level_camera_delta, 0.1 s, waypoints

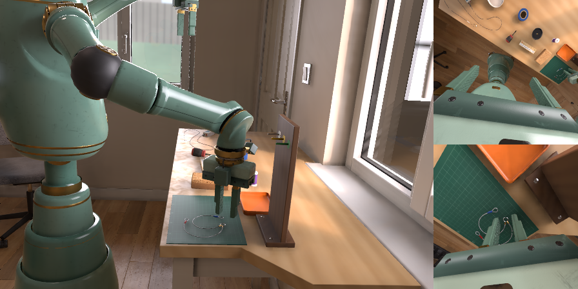R 44 362 755, 1 100 1, 90 0 -43, 26. L -108 -44 1263, 0 100 0, 39 0 -92, 110. Camera 1279, 2 26 96, 100 -6 0

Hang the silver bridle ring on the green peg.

R498505497 L500500500
